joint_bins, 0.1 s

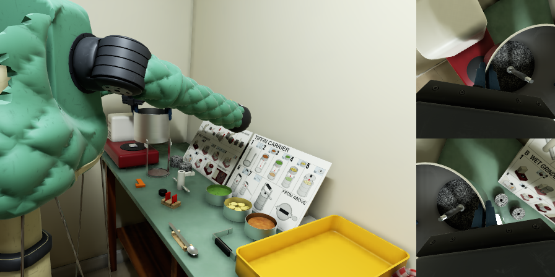R joints 66 30 -67 98 -125 93 56, 862 -66 1101, 30 1 -95, 7 -100 1, 4. L joints 56 32 -55 102 -132 100 57, 848 125 1099, 31 2 -95, 8 -100 1, 4. Torso joints 850. Base. Camera -617 -657 1442, 93 23 -27, 26 -96 7

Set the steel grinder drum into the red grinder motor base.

126 125 129 131 127 130 127 0 124 134 130 136 128 130 134 0 128 128 128 128
